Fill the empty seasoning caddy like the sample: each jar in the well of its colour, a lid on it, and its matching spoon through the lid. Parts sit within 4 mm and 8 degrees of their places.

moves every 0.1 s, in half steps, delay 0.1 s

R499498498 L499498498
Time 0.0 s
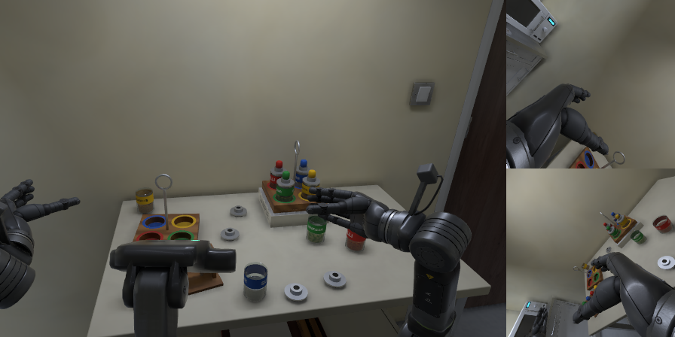C524 R532581401402502520520523595096t515488623i521606624m504606625r487607622l472604602e591650378 L400587413534499594594510466096t515512623i521394624m504394625r487393622l472396602e348639349

R499492496e507496490 L499492496e506504508
R500478492502500501500e519484470 L500478492502500501500e517506519
R503462488e528468452 L503460488e526502524
R503448488502500501500e528454445 L501446488e533494522
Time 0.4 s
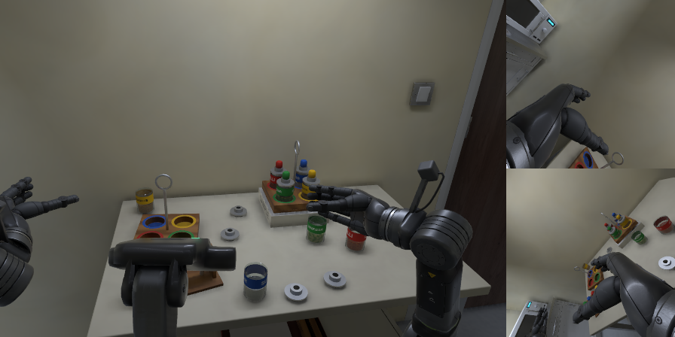C524 R532578400402502520520522595096t515488623i521606624m504606625r487607622l472604602e593648376 L401585413534499594593510466096t515512623i521394624m504394625r487393622l472396602e349639350

R501438490e523442446 L500436492502500501500e538486521
R499440496e519440453 L499440496e539484517
R498448499500500500500e513448460 L500450500e535484510
R500454500e510452465 L498454501e529480500
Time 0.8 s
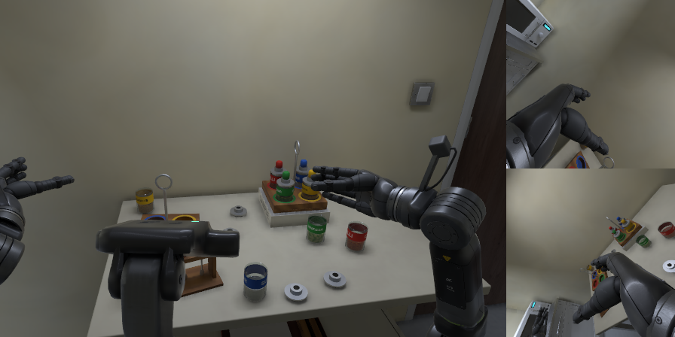C524 R533567398402501520519522596096t515488623i521606624m504606625r487607622l472604602e598637365 L401573411534498594593511466096t515512623i521394624m504394625r487393622l472396602e356636354

R499454498e507454467 L498454499e528480497
R499454498e507452469 L499454498e528480497
R498454499e506452471 L500456500e530480498
R499456502e506452471 L499458502e530480496
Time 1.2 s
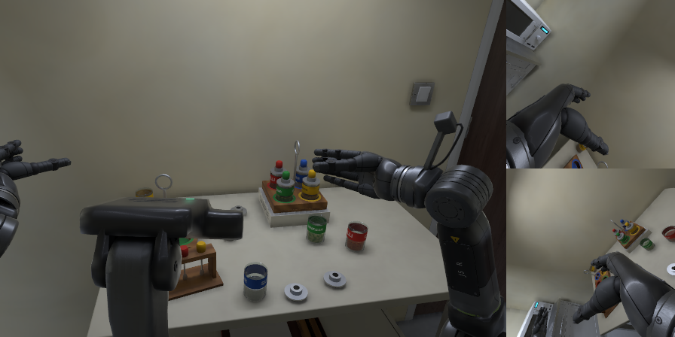C524 R532558398402501519519522596096t515488623i521606624m504606625r487607622l472604602e600628359 L401564411534498594593511466096t515512623i521394624m504394625r487393622l472396602e361632354

R499456502e506450471 L499456502e534480497
R499458502e506450471 L498458499e538482498
R498458501e508450473 L498460499e541484501
R498462501498500499500e508452473 L498464501499500498500e546488505
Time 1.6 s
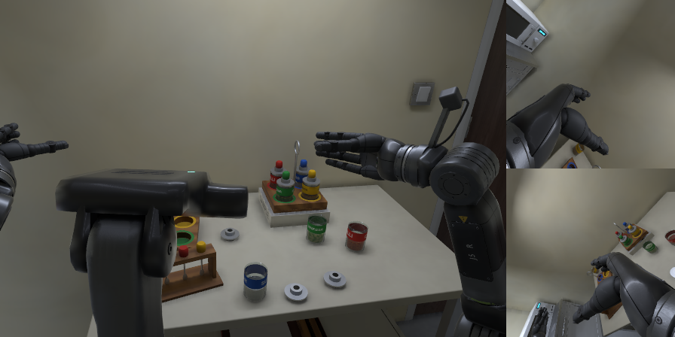C524 R533550399402501520519522596096t515488623i521606624m504606625r487607622l472604602e601618353 L401556412534498594593511466096t515512623i521394624m504394625r487393622l472396602e368628354

R499466504e509454469 L499466504e553492504
R499478504e511462468 L499478504498500499500e556502501
R499490504498502499500e509478474 L499492504e552514506
Re506492487 Le533514509
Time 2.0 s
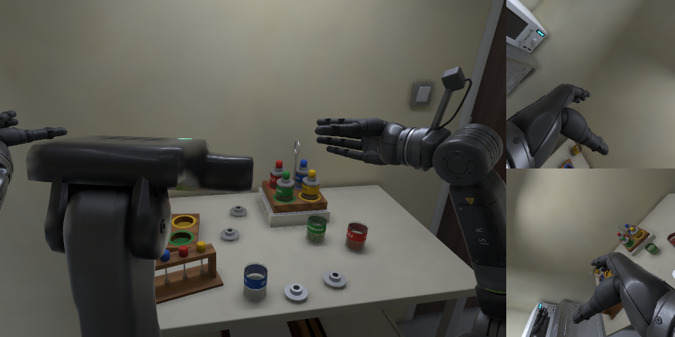C524 R532544400402502519519523595096t515488623i521606624m504606625r487607622l472604602e603609347 L401551413535499594593510466096t515512623i521394624m504394625r487393622l472396602e377627355

L498502501
hold
hold
hold
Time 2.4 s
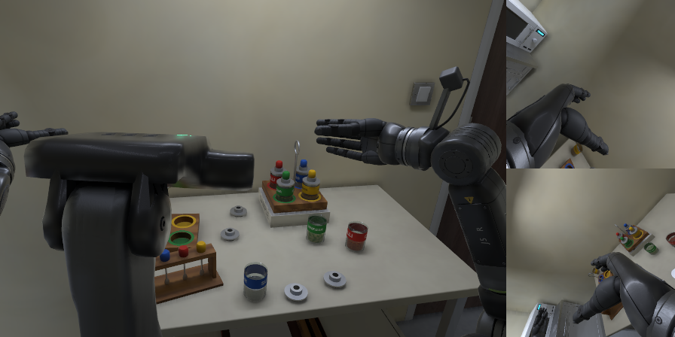C524 R532545401402502520520523595096t515488623i521606624m504606625r487607622l472604602e603608345 L401551414534499594593510466096t515512623i521394624m504394625r487393622l472396602e382629355

B502502496
B509509485
B519519470
R491498504 B529528454
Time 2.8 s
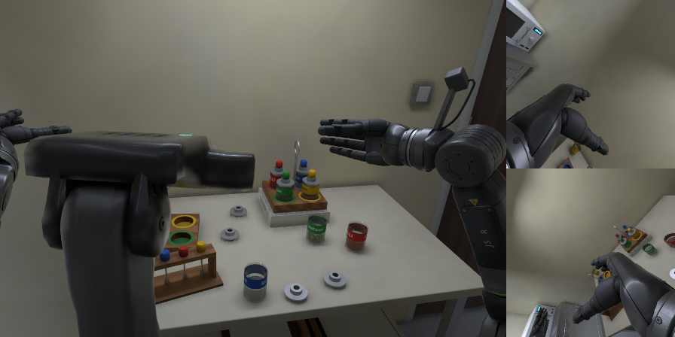C524 R534544400403502523522523595096t515488623i521606624m504606625r487607622l472604602e603608345 L403550416537499593592511463096t515512623i521394624m504394625r487393622l472396602e381629358

B538535441
B544540431
B548543426
B548543426
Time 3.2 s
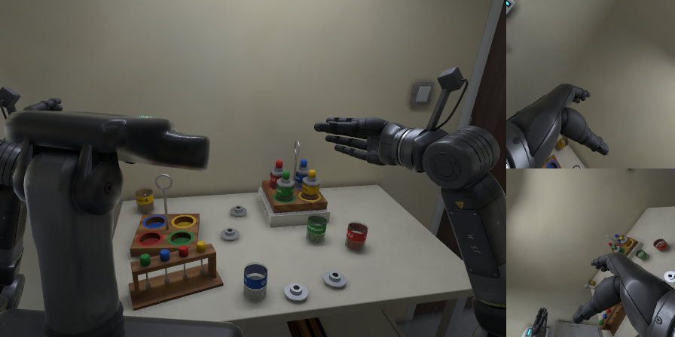C524 R535544404408502539539523589096t515488623i521606624m504606625r487607622l472604602e596608338 L409551443552499585585510448096t515512623i521394624m504394625r487393622l472396602e379629385

B546541429
B541537435
B533531447
B524523461
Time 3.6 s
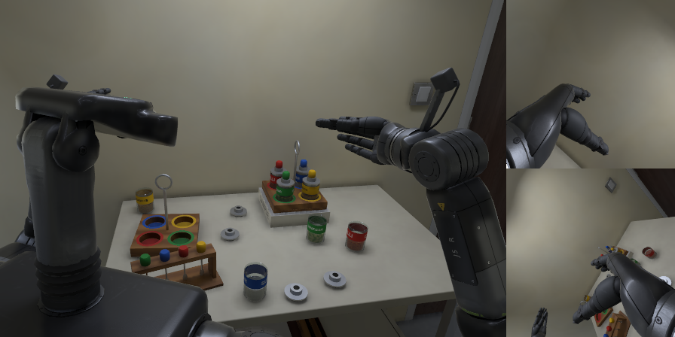C524 R540545409417502556555523580096t515488623i521606624m504606625r487607622l472604602e586608330 L423552471568499573573510433096t515512623i521394624m504394625r487393622l472396602e383629421

B514514477
hold
hold
hold
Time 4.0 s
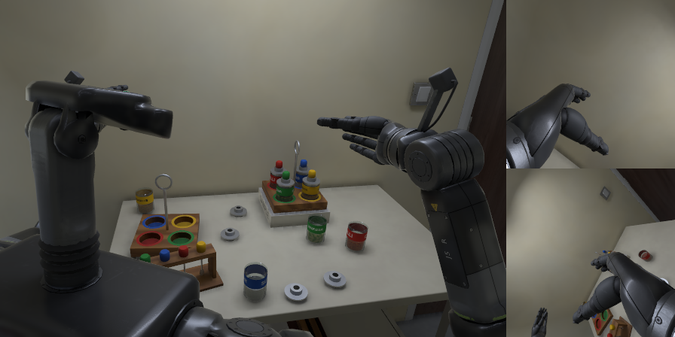C524 R541544409421502561560523577096t515488623i521606624m504606625r487607622l472604602e581608328 L428551478572499569569510428096t515512623i521394624m504394625r487393622l472396602e386629434

hold
hold
hold
hold
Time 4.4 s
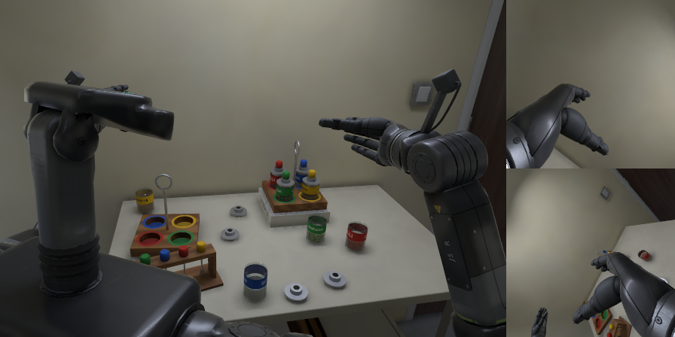C524 R541545409421502561559523577096t515488623i521606624m504606625r487607622l472604602e581608328 L428551478572499570569510429096t515512623i521394624m504394625r487393622l472396602e386629434

hold
hold
R498498499 L498498499i499500500m500505500r500501500
Li497500500m500529496r500518501l500505503
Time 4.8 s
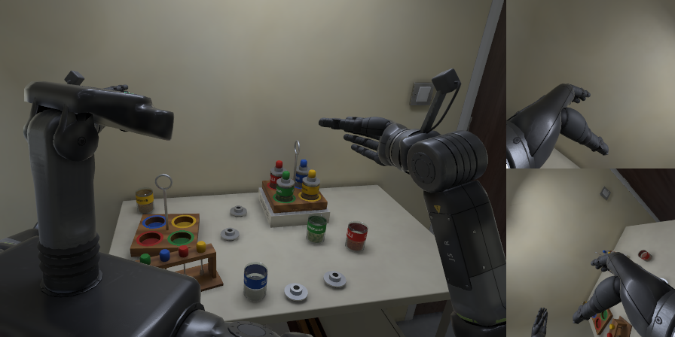C524 R541544408421502561559523577096t515488623i521606624m504606625r487607622l472604602e581608328 L428551478572499570569510429096t515512623i521394624m504394625r487393622l472396602e386629434

Li496500500m501553477r501547490l503533506
Li495500500m502552460r502562461l507560489
L497498497m502531456r502544450l507557460
Lm501511472r501517458l502529455
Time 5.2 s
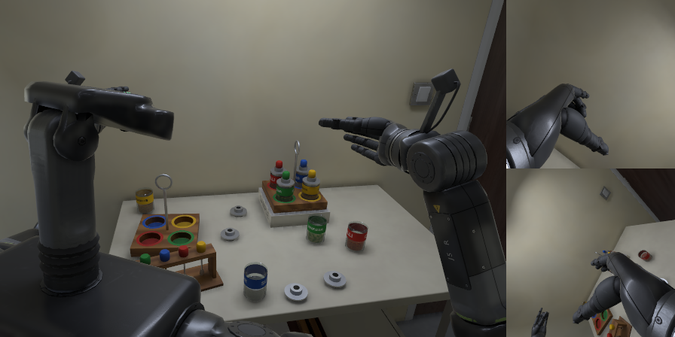C524 R542545409421502561559523577096t515488623i521606624m504606625r487607622l472604602e581608328 L429551478572499570569510429074t515512623i516395624m505451594r489453597l477445601e386629434

Lr501502481l501506472
Lm500500496
Lr500500498l501500498
Lm500500499r500500498l501500498
hold
Rm500499500 Ll500500498
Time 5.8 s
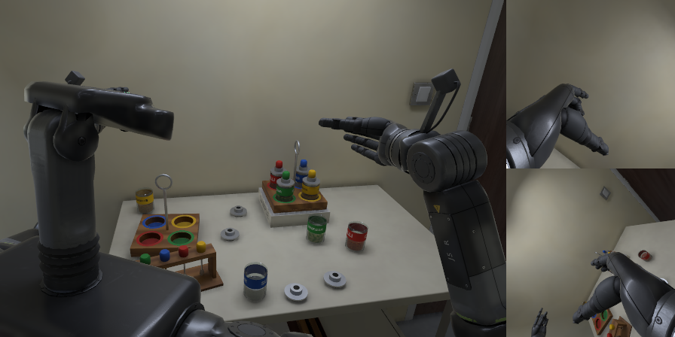C524 R542545409421502561559523577096t515488623i521606624m504606625r487607622l472604602e581608328 L429551478572499570569510429072t515512623i515395624m506456574r490460567l479462562e386629434

Ri498500500m500488501r500494501l500499500
Ri496500500m500457488r500467498l502482507
Ri495500500m502442464r502438474l505451500 Ll500499499
Rm502457455r502445453l507438474
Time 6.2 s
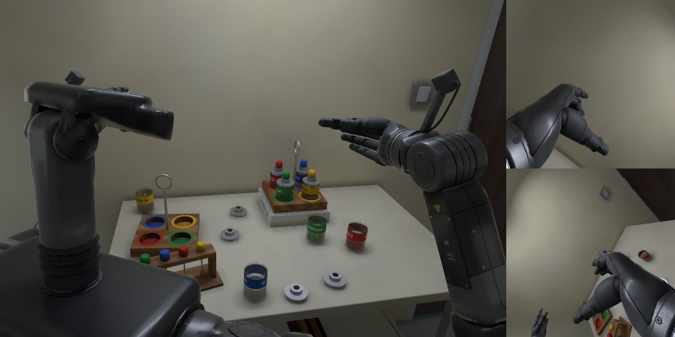C524 R542545409421502561559523577087t515488623i518605624m504575620r487584622l473593607e581608328 L429551478572499570569510429072t515512623i515395624m506457574r490460566l479462561e386629434

Ri498500500m502481466r503470452l505457455
Rl503485459
Rm500498493l500499480
Rm500499495l501500494
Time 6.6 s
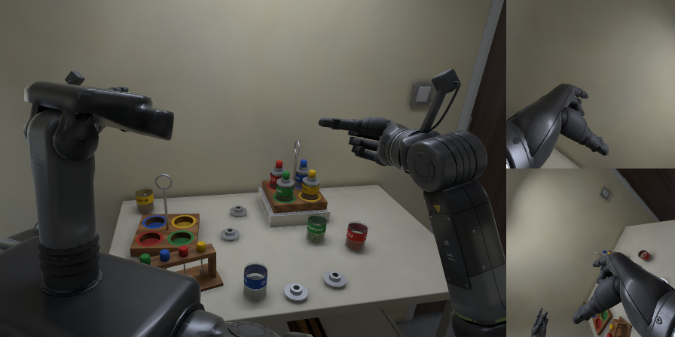C524 R542545409421502561559523577072t515488623i516605624m506544579r490540571l479539563e581608328 L429551478572499570569510429072t515512623i515395624m506457574r490460566l478461560e386629434

Rr501500498
Rl500501499
Rt500502500i500499500r500501497 Lt500498501i500506502
R502506507499502498500t500507502i500493502 L507504491t500493502i500510502
R510516517497502495500t500512501i500491501 L517512482498502501500t500488501
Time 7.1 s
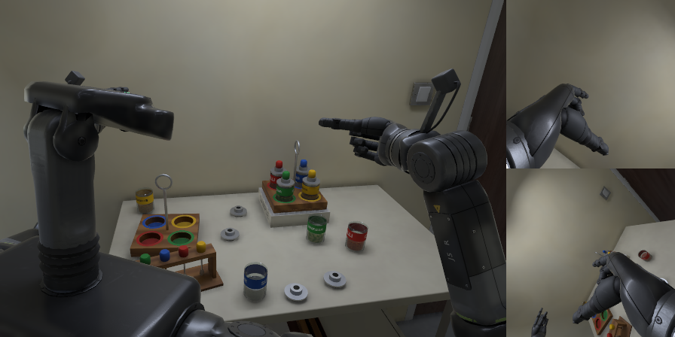C524 R542545409421502561559523577071t515488623i515605624m506543574r490540568l479539560e581608328 L428551478572499570569510429071t515512623i515396624m506457574r490460566l478461560e386629434

R521536535494506490500t500508501i500491501 L537528471492504506500t500488501i500505500
R530554548492512483500 L553540461486506513500i500503500
R536570558488518478500t500503500i500496500 L563554453483508516500i500504500e529500502
R539576563486520475500t500502500 L568560449483510518500t500505500l501500499
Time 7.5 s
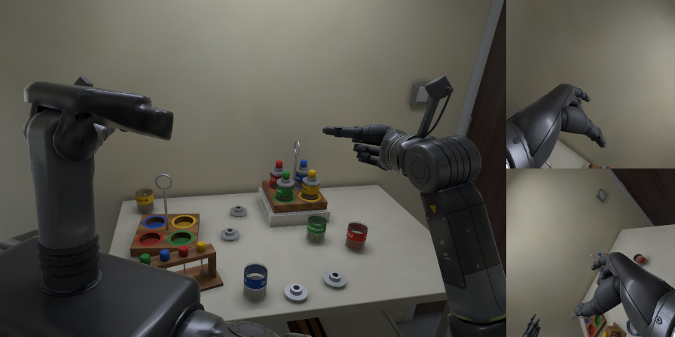C524 R546551415423509564564522574055t515499625i516595625m506543574r490540567l478539560e581610328 L435557473573505568567509427053t515499626i515406626m506457574r490460566l478461560e390630434

R539578563482522474500t500509501i500491501m500500498r500500498l501500498 L568564449480512519500t500509498i500499500l501500500
R537580562480522474500t500502500i500499500m500501500r500500499l501500500 L568564449480512521500t500501499i500501500
R532574557480522476500t500505500i500494500l501500500 L563560451481512522500i500501500e519486505
R527568551481520478500t500498499i500503499m500500501r500500501l500500501 L560554455484512520500t500498499e447430527
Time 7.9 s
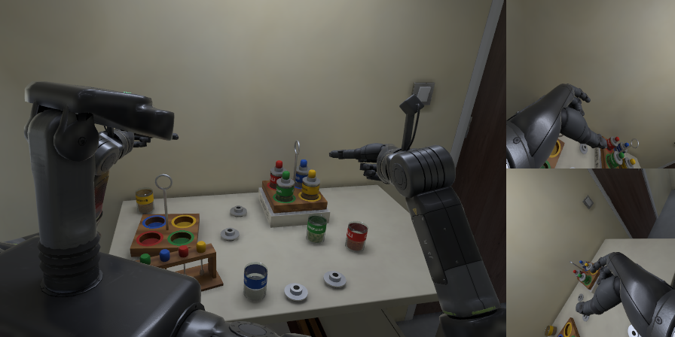C524 R554568428436529571577517562046t515504625i516588626m506543573r490540565l479539559e581611330 L449570463576523561561508421056t515503625i515407626m506457574r490460566l479461560e397631434

R527564551481522480500 L557554458484512520500t500497500e408384539
R529568554479524480500 L556560457481512522500i500504500e427372531
R530574556477524479500 L560568455478514525500t500489501i500512500m500500498r500500498l500500498e476394520
R533576559474524480500 L567568452478514527500t500501500i500499500m501500500r500501500l500500499e513416514
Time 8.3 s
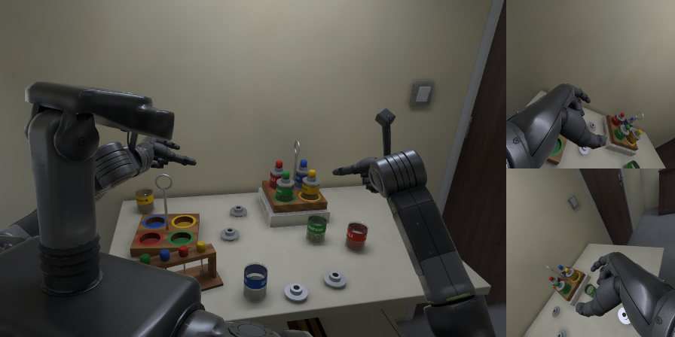C524 R561583439452547574587513548049t515503624i516591625m506544574r490540566l479539560e580612337 L462582454576540552554507416051t515499625i515410626m506457574r490460566l479461560e386614439

R533578559472526482500 L570568451480514528500t500501499m500500501r500500501l500501500e537438510
R531576559474526482500 L570566451482516526500t500504499r500500501l500500501e548444505
R531576559474526482500 L568568450482516526500e551442502
R531580561471526484500 L570568451484516529500e556436499
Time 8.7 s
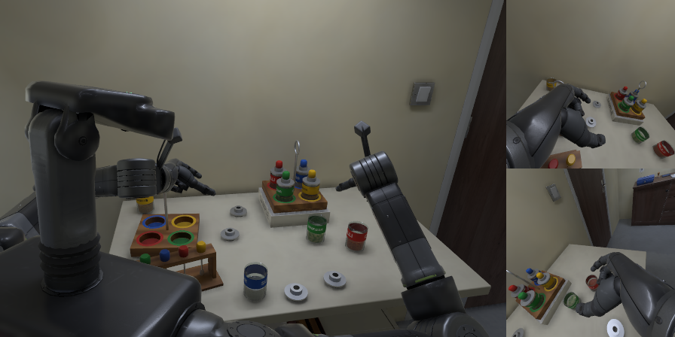C524 R569599451471565570595509531050t515502624i516591625m506543574r490540566l479539560e577613348 L476597445571559539545505411049t515497624i515409626m506457574r490460566l479461559e392600441

R532580563471526486500 L570568451484514529500e568446494
R532586563470526488500 L567570452486514527500e575470490
R533584561472526490500e461490574 L568572450487514525500e579480487
R528576556476522491500e465474565 L567572452489514526500e580488483
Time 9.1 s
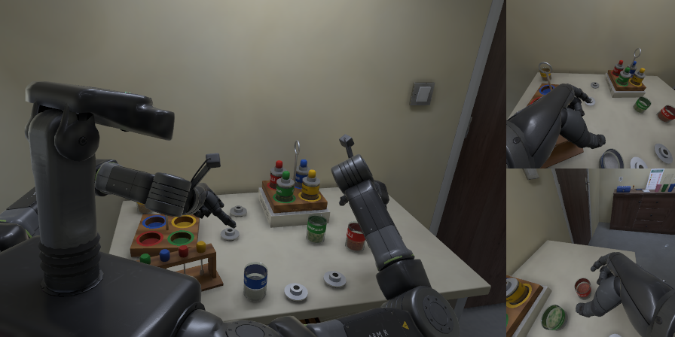C524 R577617463489580559599504513050t515502624i516591625m506543574r490540566l479539560e570614362 L490612435561575526536503407050t515498624i515409626m506457575r490460566l479461560e405590440

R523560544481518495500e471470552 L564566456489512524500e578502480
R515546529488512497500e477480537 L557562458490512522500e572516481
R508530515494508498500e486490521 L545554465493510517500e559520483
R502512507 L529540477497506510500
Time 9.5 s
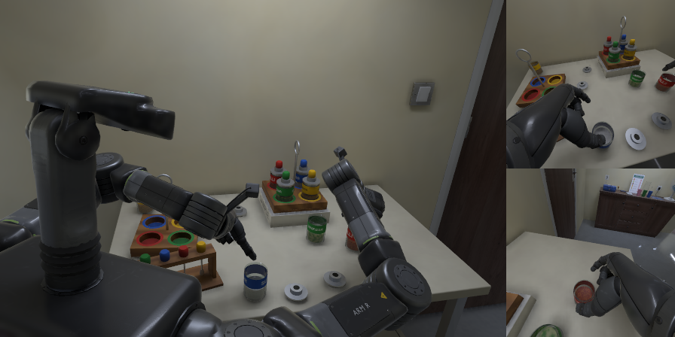C524 R582630472499588548600501500050t515502624i516591625m506543574r490540566l479539560e564609372 L502626426549586515527501404050t515498624i515409626m506457575r490460566l479461560e420590437

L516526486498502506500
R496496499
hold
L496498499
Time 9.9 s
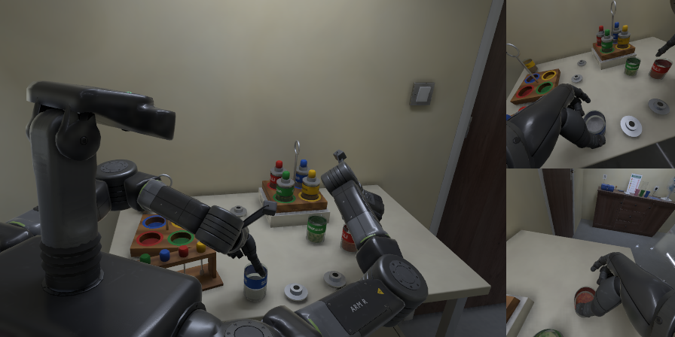C524 R583632473501588547600500499050t515502624i516591625m506543574r490540566l479539560e564609373 L507633423545589512525500403050t515498624i515409626m506457575r490460566l479461560e426592435

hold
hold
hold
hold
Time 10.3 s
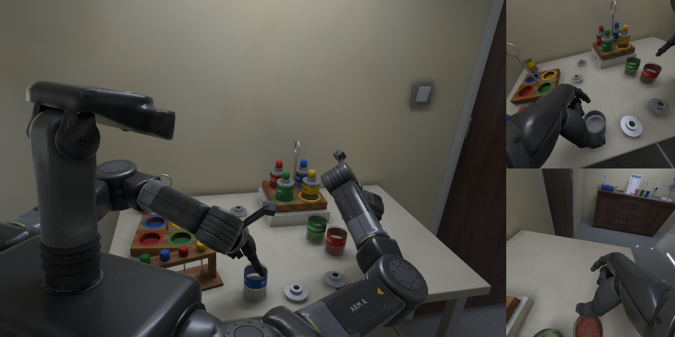C524 R583632473501588547600500499050t515502624i516591625m506543574r490540566l479539560e564609373 L507633423545589512525500403050t515498624i515409626m506457575r490460566l479461560e426592435

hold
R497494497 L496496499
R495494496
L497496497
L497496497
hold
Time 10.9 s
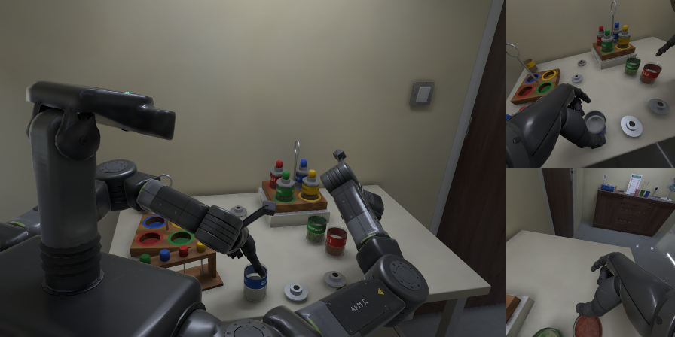C524 R583632472501588547600500499050t515502624i516591625m506543574r490540566l479539560e564609373 L507633423545588512525500403050t515498624i515409626m506457575r490460566l479461560e426592435

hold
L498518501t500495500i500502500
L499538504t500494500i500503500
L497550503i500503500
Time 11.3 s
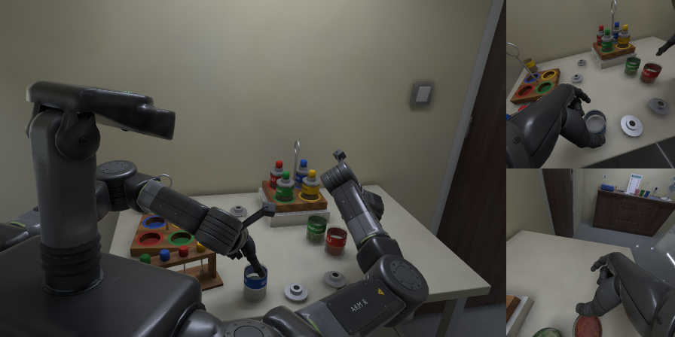C524 R583632472501588547600500499050t515502624i516591625m506543574r490540566l479539560e564609373 L507635423545589512525501403047t515496624i515410626m506457575r490460566l479461560e426593435

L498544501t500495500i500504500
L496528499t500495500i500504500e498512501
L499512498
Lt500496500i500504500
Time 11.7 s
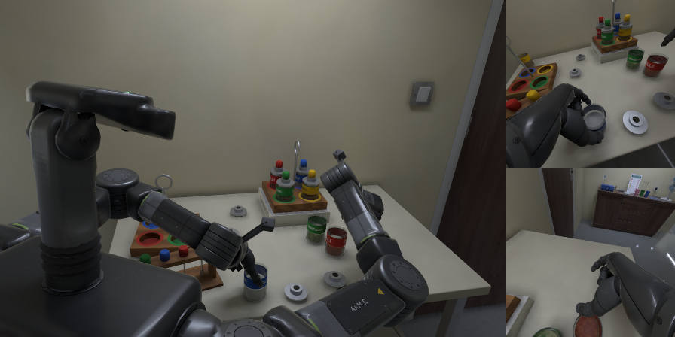C524 R583632472501588547600500499050t515502624i516591625m506543574r490540566l479539560e564609373 L507642423545588512525500403039t515489624i515415626m506457575r490460566l479461560e426598435

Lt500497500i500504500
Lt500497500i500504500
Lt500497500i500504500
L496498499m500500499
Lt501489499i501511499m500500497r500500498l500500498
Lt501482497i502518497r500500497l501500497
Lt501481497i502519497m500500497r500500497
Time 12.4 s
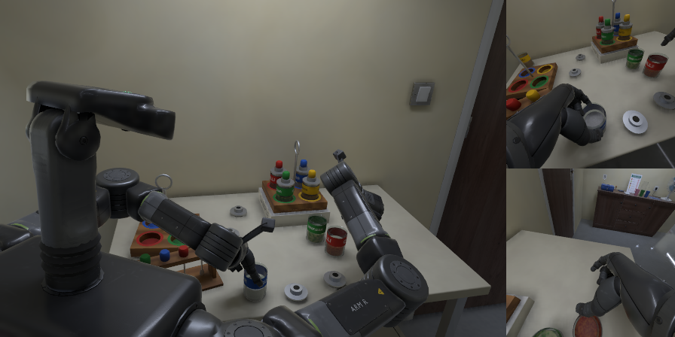C524 R583632472501588547600500499050t515502624i516591625m506543574r490540566l479539560e564609373 L507643423545588512525500403033t515486624i515419626m506456573r490460566l479461559e426597435

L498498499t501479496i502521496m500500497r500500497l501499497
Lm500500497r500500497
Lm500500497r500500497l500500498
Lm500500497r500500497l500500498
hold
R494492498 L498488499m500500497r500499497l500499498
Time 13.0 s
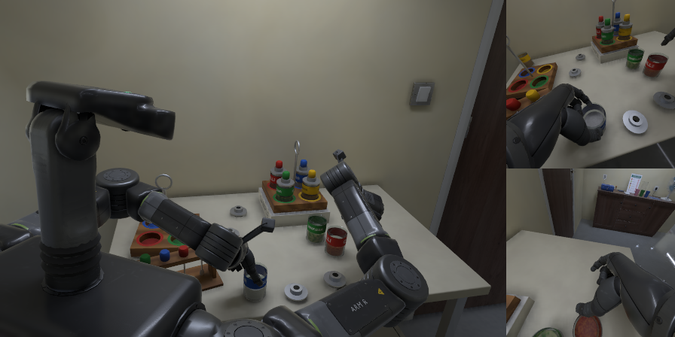C524 R583632472501588547600500499050t515502624i516591625m506543574r490540566l479539560e564609373 L507643423545588512525500403032t515485624i516420625m506456568r490460560l479460554e426598435

R487484494 L496472499
R468480487 L492446498m500500497l500499498
R448482479 L487420494e491454504
R432492475e506490493 L474402491m500499498r500499499l500499499e481414503
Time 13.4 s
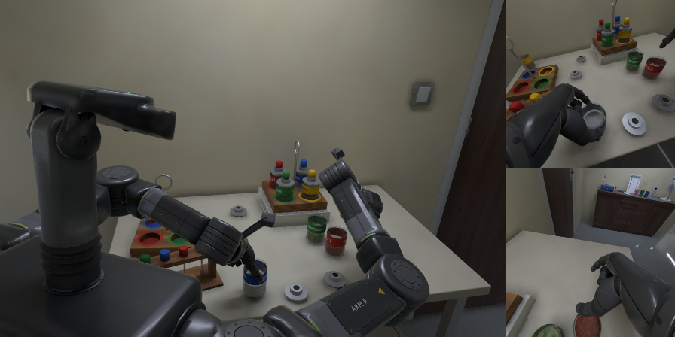C524 R580630471501588547600500499050t515502624i516591625m506543574r490540566l479539560e564608373 L506638423545588512525500403032t515485624i516420625m506456564r490459557l478459552e426595435

R432500475e506490493 L456396488e461380497
R446506479e503496497 L435402486e440366492
R461514483e502502499 L419416486t502479496r499498499e423376487
R477512492e502498499 L406430488e411412492
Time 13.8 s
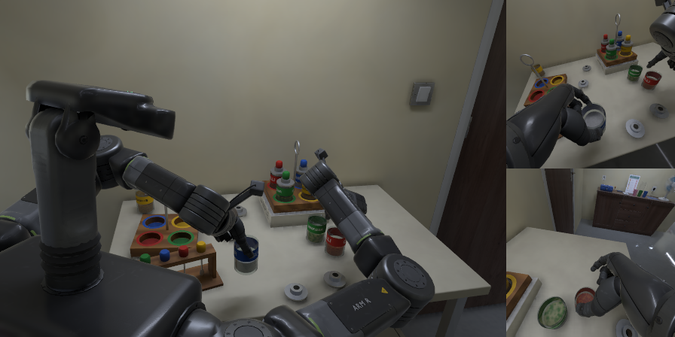C524 R568630467501588548600500499050t515502624i516591625m506543574r490540566l479539560e565607371 L499619421545588512525501403032t515485624i516420625m506455563r490458556l478458551e419575435

L396442492e396430492
R496498499 L390454498e386450491
L386466507e376472492
L385478518e368502496
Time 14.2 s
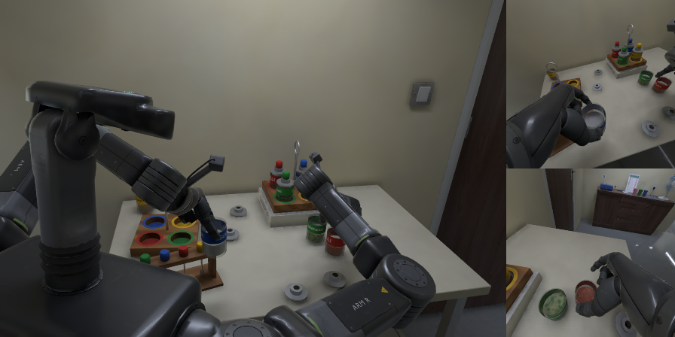C524 R566632466501588547600500499050t515502624i516591625m506543574r490540566l479539560e566607371 L480607420546588512525501403032t515485624i516420625m506455562r490457556l478458551e400559432

L384486528e358524496
L387496541e354540486
L394506551e353552477
L404512562
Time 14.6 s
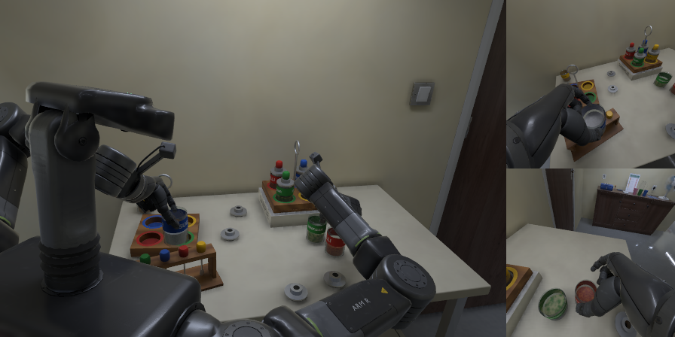C524 R566632466501588547600500499050t515502624i516591625m506543574r490540566l479539560e566607371 L457605425546588512525500403032t515485624i516420625m506455562r490457556l478458551e373562430

L413516573500500500500
L422522584
L435526592
L448528598
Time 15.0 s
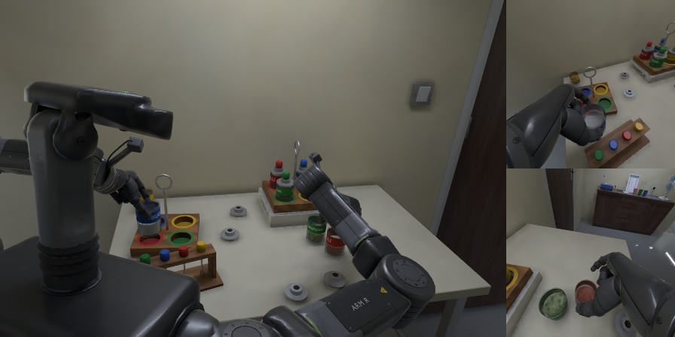C524 R566632466501588547600500499050t515502624i516591625m506543574r490540566l479539560e566607371 L440608439546588511524500403032t515485624i516420625m506455562r490457556l478458551e347576423

L459530601
L469532603
L477536606
L484538608
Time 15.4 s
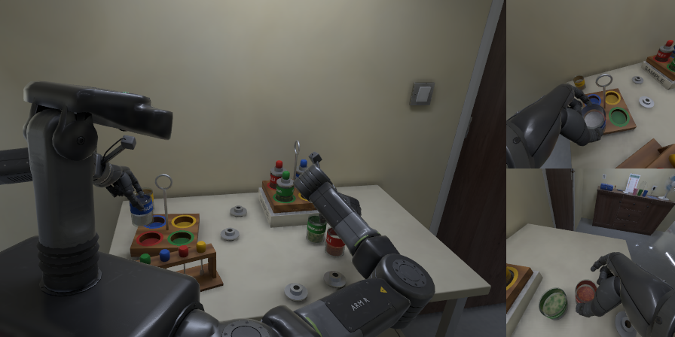C524 R566632466501588547600500499050t515502624i516591625m506543574r490540566l479539560e566607371 L431615459545588511524500403032t515485624i516420625m506455562r490457556l478458551e338585417

L493540606
L502542598
L507544585t503479496e530512527
L510542561e523506521
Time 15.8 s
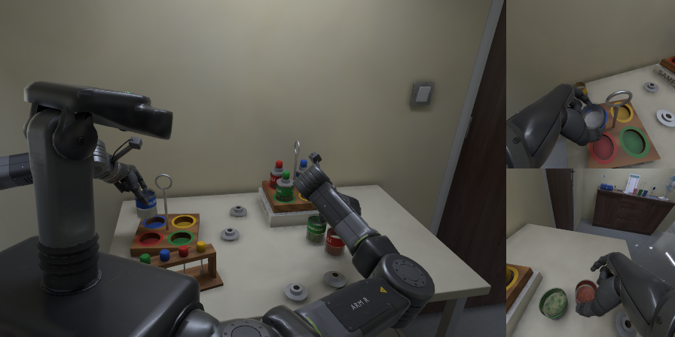C524 R566632466501588547600500499050t515502624i516591625m506543574r490540566l479539560e566607371 L428623480545589511524500403032t515485624i516420625m506455562r490457556l478458551e340590419

L509534536e518506516
L508522515
hold
hold
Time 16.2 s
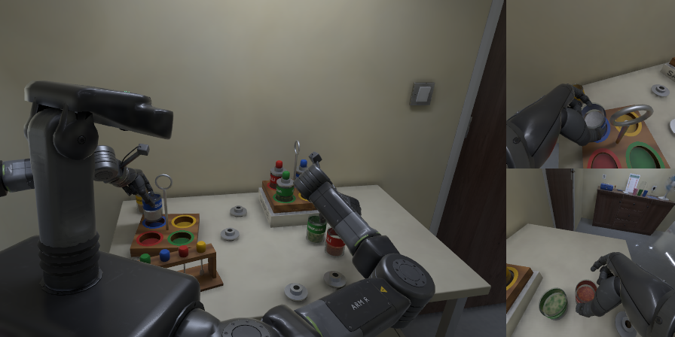C524 R566632466501588547600500499050t515502624i516591625m506543574r490540566l479539560e566607371 L429631489545588511524500403032t516485624i516420625m506455562r490457556l478458551e343591422

hold
hold
L501496498
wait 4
R501498498 L503496497
R503498497
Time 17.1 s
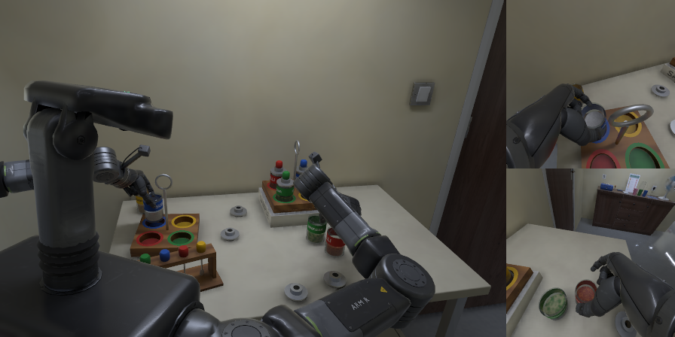C524 R566632466501588547600500499050t515502624i516591625m506543574r490540566l479539560e566607371 L430631489546588512525500403032t516485624i516420625m506455562r490457556l478458551e343592422

hold
hold
R499498498
hold
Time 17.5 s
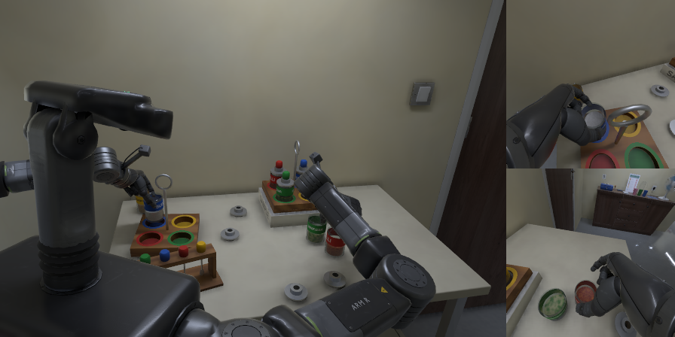C524 R566632466501588547600500499050t515502624i516591625m506543574r490540566l479539560e566607370 L430631489546588512525500403032t516485624i516420625m506455562r490457556l478458551e343592423

R501510498t500506500i500493500 L499502498
R501532498 L499510498
R501548498t500506500i500493500 L499518498
R501550498t499505500i499494500 L499522498
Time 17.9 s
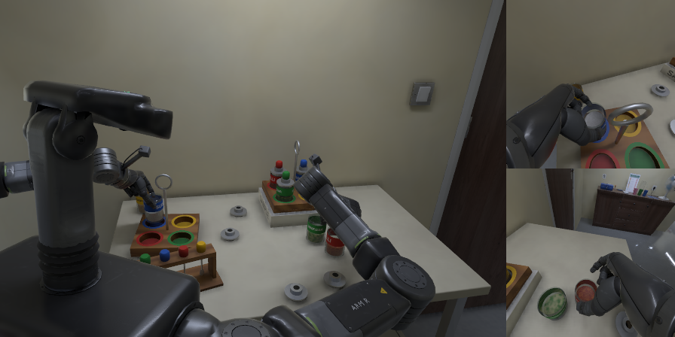C524 R566635466501588547600500499043t515507624i516586625m506543574r490540566l479539560e566608370 L430632489546588512525500403032t516485624i516420625m506455562r490457556l478458551e343592423

R501536498t499505500i499494500 L499522498
R501522496t500504500i500495500 L499522498
R501508498t500504500i500499500 L501518498
Rt500502500i500497500 L499514498
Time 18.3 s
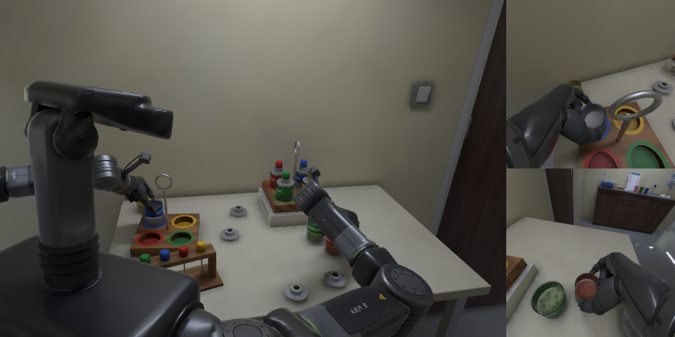C524 R566642466501588547600500499035t515512624i515580625m506543574r490540566l479539560e566611369 L430637489546588512525500403032t517485624i516420625m506455562r490457556l478458551e343594423

Rt500510499i501489499m500500498r500500498l500500498 L501506498
Rt501517498i502481497m500500497r500500497
Rt501519498i502480497m500500497l501500497 L501498498t500479496
Rt501521497i502479496m500500497r500500497
